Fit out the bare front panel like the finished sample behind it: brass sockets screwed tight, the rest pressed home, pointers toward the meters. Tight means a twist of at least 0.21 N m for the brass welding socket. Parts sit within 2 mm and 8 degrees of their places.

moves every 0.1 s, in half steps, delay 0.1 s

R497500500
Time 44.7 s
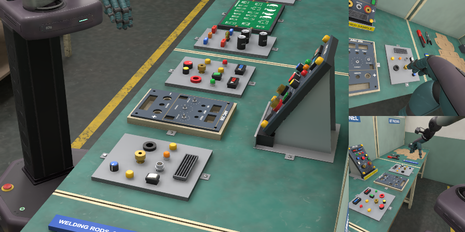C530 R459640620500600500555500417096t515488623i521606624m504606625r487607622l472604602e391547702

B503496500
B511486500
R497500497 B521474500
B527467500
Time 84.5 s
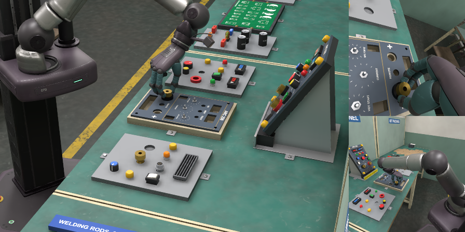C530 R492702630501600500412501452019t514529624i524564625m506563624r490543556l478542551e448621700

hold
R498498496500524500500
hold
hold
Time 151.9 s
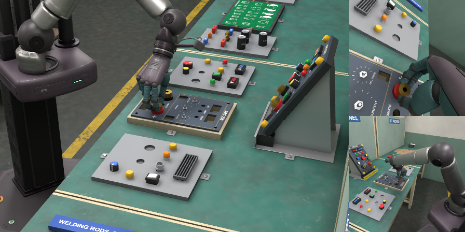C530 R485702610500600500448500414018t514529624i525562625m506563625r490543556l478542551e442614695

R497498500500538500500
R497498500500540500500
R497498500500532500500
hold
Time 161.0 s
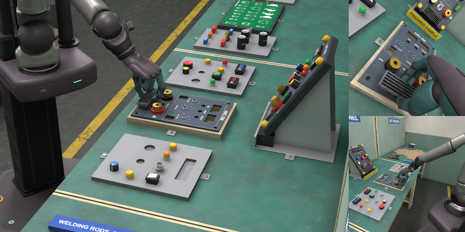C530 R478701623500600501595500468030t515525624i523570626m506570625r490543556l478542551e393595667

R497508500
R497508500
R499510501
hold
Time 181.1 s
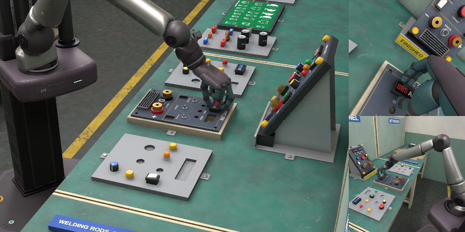C530 R528704614502600500594498467027t515525624i523567625m506567626r490543556l478542551e427611650

hold
Ri500502500m500503500r500499502l500500502
Ri500501500r500498506l501498505
Ri500501500r500498504l501497505
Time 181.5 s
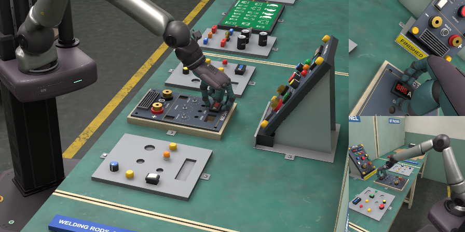C530 R527704614502600500594498467034t515523624i523571625m506571626r490543557l478542552e427611650

Rr500498506l501498505
Rr500499505l500500503
R497496500l500500502
R497494500l500500502
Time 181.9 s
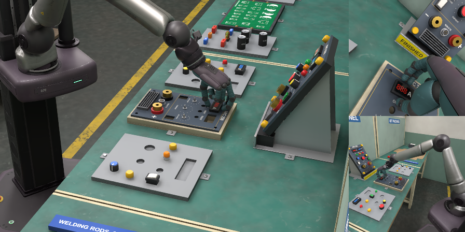C530 R527704614502600500594498467034t515522624i523572625m506572626r490540565l478540558e427611650

R499486501r500500501
R500476506t500498500i500502500m500501500
R508470524
R515468548i500501500
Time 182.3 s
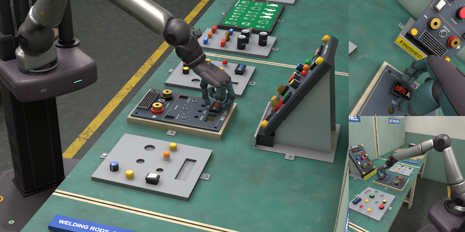C530 R528702614502600500594498467036t515522624i523573625m506573626r490540566l478539559e427610650

R526476580
R536484604
R542494621
R545496629
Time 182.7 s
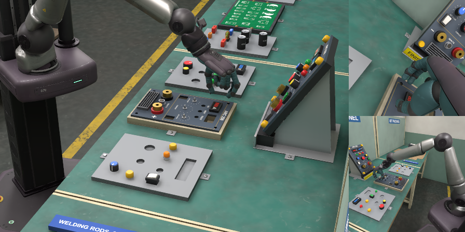C530 R533699629502600500594498467037t515521624i523573625m506573626r490540566l478539559e429608660

R545498632500500503500
R546498635
R547498633
R547496633
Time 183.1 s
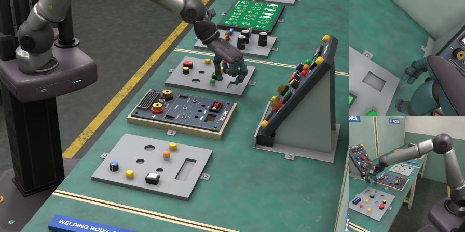C530 R540699647500600500594500467037t515521624i523573625m506573626r490540566l478539559e433608669

R547498633
R545498632
R541498619
R533500601
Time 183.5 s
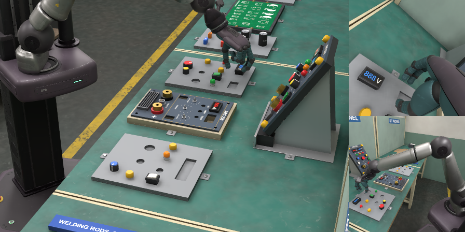C530 R548699671500600500594500467037t515521624i523573625m506573626r490540566l478539559e440611683

R524506573
R515510548
R506510528
R502504513
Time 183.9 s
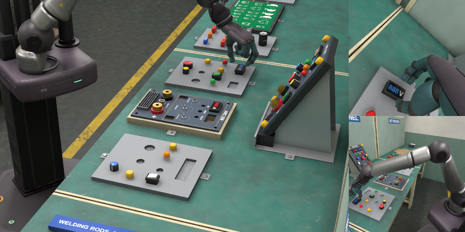C530 R552700680500600500594500467037t515521624i523573625m506573626r490540566l478539559e442613687

hold
hold
hold
R497512500
R499526501t500501500m500499500
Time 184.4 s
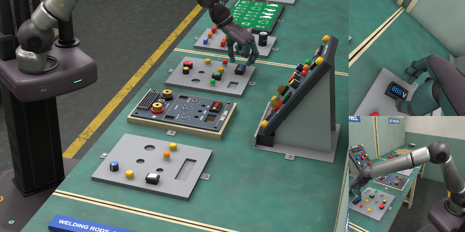C530 R552701681500600500594500467037t515521624i523573625m506573626r490540566l478539559e443614688

R499534501t501506499i500497499m500497499r500500499l501500499
R499532501t500505500i500495500m500495500r500500501l501500500
R499522499t500504500m500495500
Rt500503500i500497500m500495500r500500501
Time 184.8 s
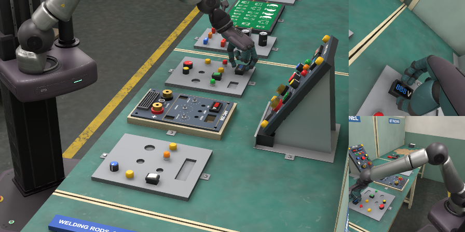C530 R552706681500600500594500467028t515525624i523569625m506569625r490540566l479539559e445616689

R497506500t500503500i500495500m500495500
R497504500t500499500m500499500
Rt500499500i500501500m500499500
Rt500505499i500500499m500497499r500500499
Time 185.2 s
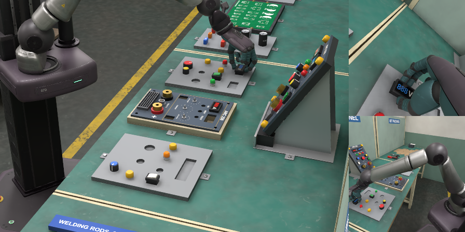C530 R552707681500600500594500467027t515524624i524567626m506567626r490540566l479539559e445616689

Rt501511498i500498499m500496498r500500497l500500497
Rt501513497i499495499m500495498
R497492500t501511497r500500497
R497486500i499495499m499494498r500500497l501500498
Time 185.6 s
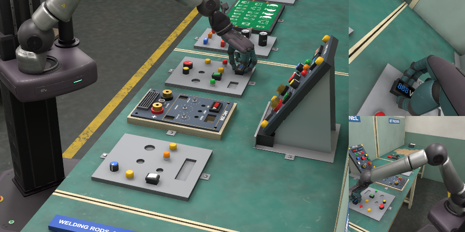C530 R552707681500600500594500467025t515527624i523567625m507566625r490540563l479539557e445616689

R497466497t501510498r500500497l501501498
R494448492r500500497l501501498
R485440464m500494498r500500497l500500498
R472442431
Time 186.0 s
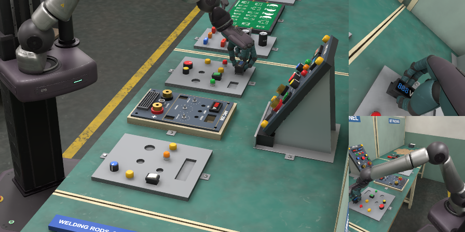C530 R552702680500600500594500467025t515527624i523567625m506566625r490540560l479540554e444615688

R461458399r500501497l500500498
R452474379
R449488371
R447494367t500510498r499501499l500501499
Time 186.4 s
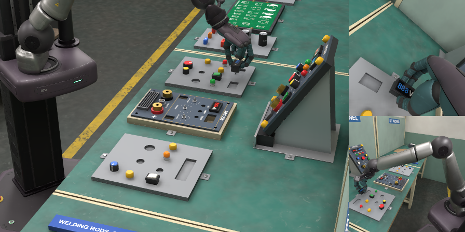C530 R545696662500600500594500467025t515527624i523567625m506566625r490541557l479540552e437609678

R446496365
R447498364
R447498364r500501499l500501499
R447496364
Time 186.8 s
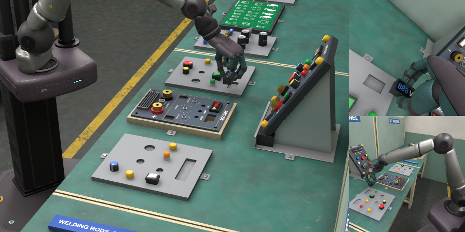C530 R539696643500600500594500467025t515527624i523567625m506566625r490542557l478541552e433608670

R445498364
R445498364
R445498364
R447498367
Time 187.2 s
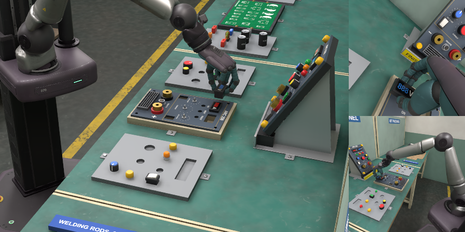C530 R530696621500600500594500467025t515527624i523567625m506566625r490542556l478542551e428608658

R453504381500500500500
R461512402
R473520436
R485524466
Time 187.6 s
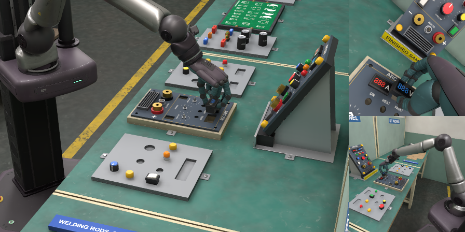C530 R524697603500600500594500467025t515527624i523567625m506566625r490542556l478542551e424610647

R493520487
hold
hold
hold
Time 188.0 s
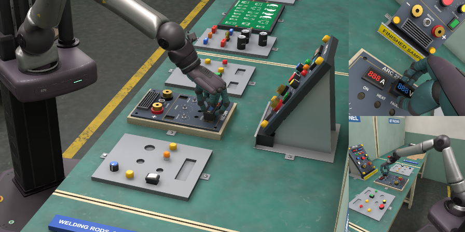C530 R523700600500600500594500467025t515527624i523567625m506566625r490542556l478542551e424612644

hold
R497500503500498500500
R497500503500494500500
R497502503
R499504501
R497506500
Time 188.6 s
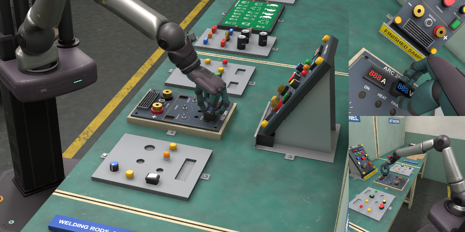C530 R523700600500600500595500469025t515527624i523567625m506566625r490542556l478542551e424612643

R497508500
R497510500
R497510500
Rt499511498i500495499r500501500
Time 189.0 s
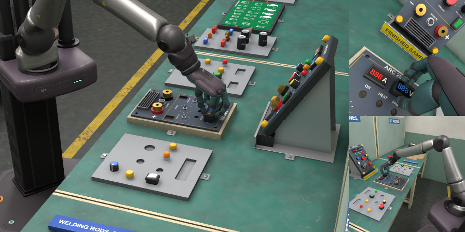C530 R523702600500600500595500470025t515527624i523567625m506566625r490542556l478542551e424613643

hold
hold
hold
R499502501
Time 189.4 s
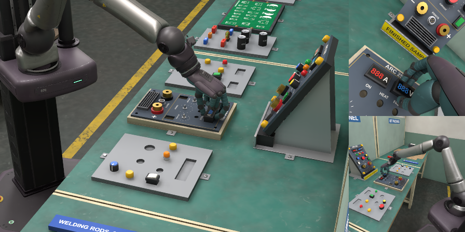C530 R523703600500600500595500469025t514527625i524566625m506566625r490543556l478542551e424613642

R499506501t500508498i500497499m500496499
R497508500t500503500i500499500m500499500
Rt500499500i500501500m500501500
Rt500497500i500503500m500503500
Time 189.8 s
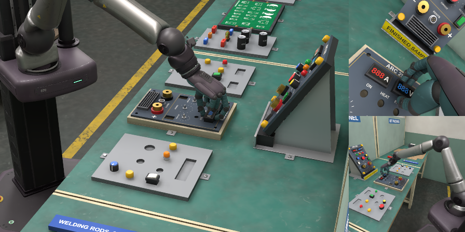C530 R523704600500600500595500469026t514526625i524567625m506567626r490543556l478542551e424613642

Rt500495500i500505500m500505500
hold
Ri500501500
hold
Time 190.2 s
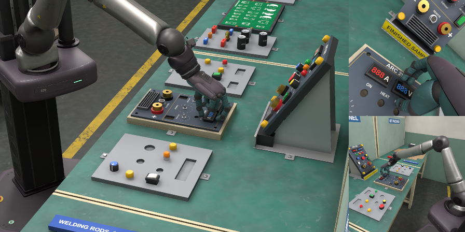C530 R523704600500600500595500470035t514521625i524571625m506572626r490543556l478542551e424613642

R499498501
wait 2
R497496500
R497494500
R497486500
R499478504500502500500t501506499i500496500m500495499r500497510l501497509
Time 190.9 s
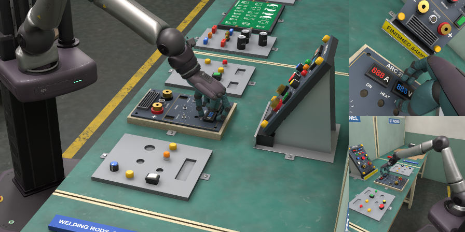C530 R523703600500600500595500470035t514521625i524571625m506572626r490543556l478542551e424613642

R501470523500506500500t501508499i500498500m500497499l501497508
R501468545500512500500t501505500i500497500m500496500l500498507
R503474578500516500500t500504500m500499500l500500502
R507484603500522500500t500499500i499500500m500501500
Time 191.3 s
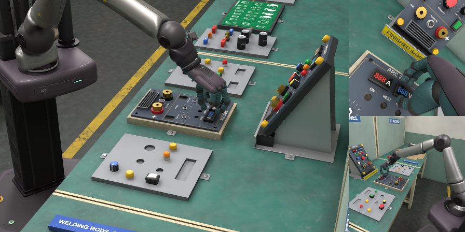C530 R523699606500600500594500465025t515527625i524567625m506568625r490540566l478539559e424610649

R508492621500524500500t500499500i500499500m500499500
R510496628500526500500
R509496630500528500500
R510496631499528499500
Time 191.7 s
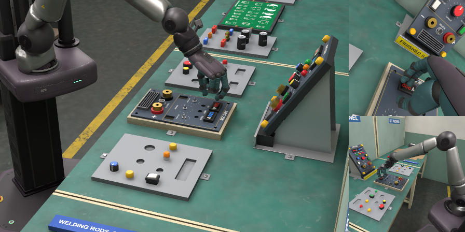C530 R525699626499600500588501452025t515527624i524567625m506567625r490540566l479539559e427605666

R510496631499528499500
R509498630500528500500
R508498619500524500500
R507498600500522500500
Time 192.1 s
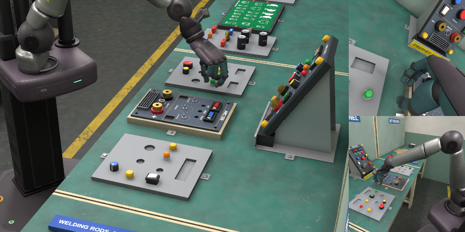C530 R527699646500600500580500440025t515527624i524567625m506567625r490540566l479539559e429604683

R505502573499516499500
R503506549500512500500
R501506528
hold
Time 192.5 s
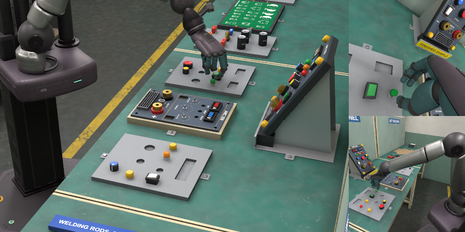C530 R527699656500600500575500434025t515527624i524567625m506567625r490540566l479539559e429605691

hold
hold
hold
R499514501
R499526501t500501500
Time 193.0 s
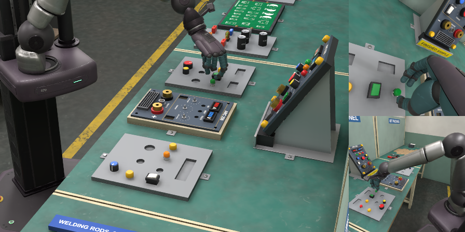C530 R528700656499600500575500433025t515527624i524567625m506567625r490540566l479539559e430605691

R499534501t500505499i500498500m500498500r500500499
R497530500t500505500i500496500m500495500r500501500
R497522500t500504500i500495500m500495500r500500501
R497514500t500503500i500495500m500495500r500500501
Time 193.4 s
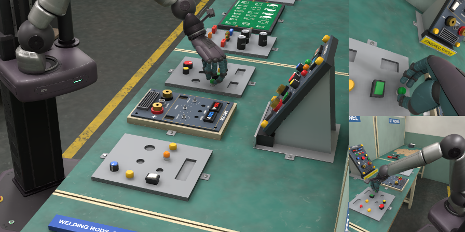C530 R528705656499600500575500433018t515531624i524564625m506564625r490540566l479539559e432606692

Rt500504500i500495500m500495500
R497502500i500495500m500495500
R497502500t500504500i500495500m500495500
Rt500501500i500499500m500499500
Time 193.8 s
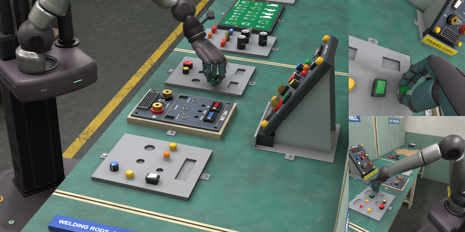C530 R528706656499600500575500433010t515533625i524558626m506559626r490540566l479539559e433607692

Rt500506498i499498499m500498498r500500499
R497500500t501510496i499497498m500496497r500500497l500500498
R497496500t501512496i499495498m500495497l501500497
R497486500r500500497
R496468499500506497500m499494498r500500497l501501497
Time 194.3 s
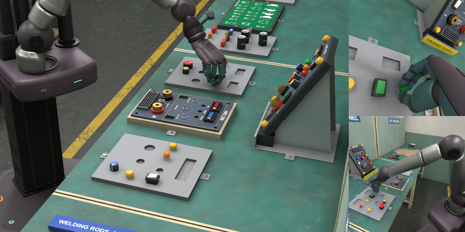C530 R528706656499600500575500433008t516535624i524558625m506559625r490540564l479539558e433607692

R496450490500514497500r500500497
R488440463500534500500t500510497r500500497l500500498
R480444431500552500500r500500497l500500498
R472458399500570500500
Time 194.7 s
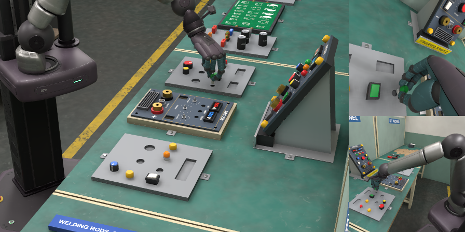C530 R527699653500600500567500426008t515535624i524558625m506558625r490540560l479540554e430606693

R467474378500580500500r500501497l500501498
R466488368500586500500
R466494365500586500500
R469504379500578500500r499501499l500501499
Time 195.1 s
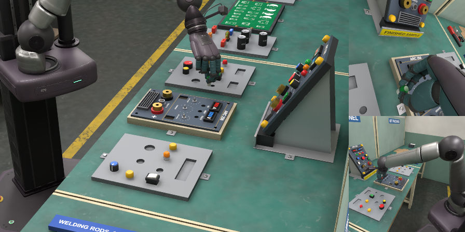C530 R522695634500600501530500405008t515535624i524558625m506558625r490541557l479540552e437610692

R472512399499566501500
R482520435499546501500
R488524466497526500500r500502499
R493520487499512499500
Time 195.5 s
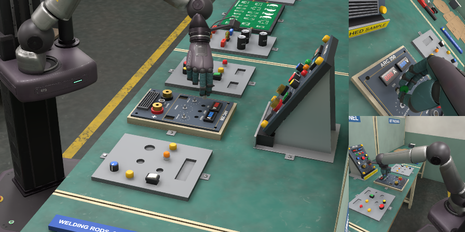C530 R519697619500600500496500400008t515535624i524558625m506558625r490542557l478541551e445616689

hold
hold
hold
hold
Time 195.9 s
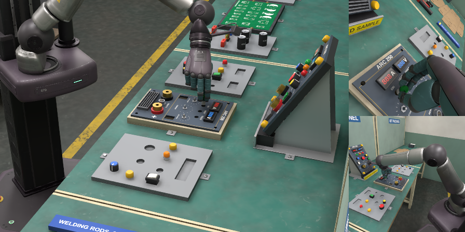C530 R518699618500600500492500400008t515535624i524558625m506558625r490543556l478541551e446617690

R500500503494500503500
R500502506489500506500
R500504506
R499506504
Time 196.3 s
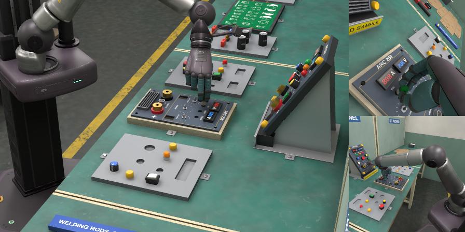C530 R519700618498600497492497400008t515535624i524558625m506558625r490543556l478541551e447618691

R499506501
R499506501
R499508501
R499510501
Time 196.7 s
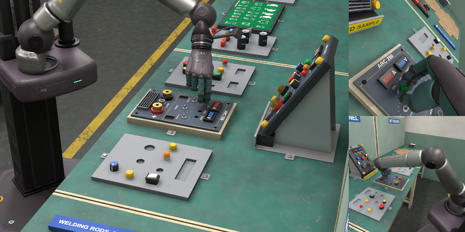C530 R519701619497600495492495400008t515535624i524558625m506558625r490543556l478541551e448619692

hold
hold
hold
hold
R497504500
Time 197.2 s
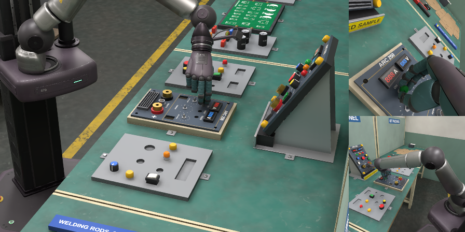C530 R519702619497600495492495400008t515535624i524558625m506558625r490543556l478541551e448619692

R497510500t500507498m500496498
R497512500t500502499i500499499m500498499
Rt500499500i500501500m500501500
Rt500497500i500504500m500503500
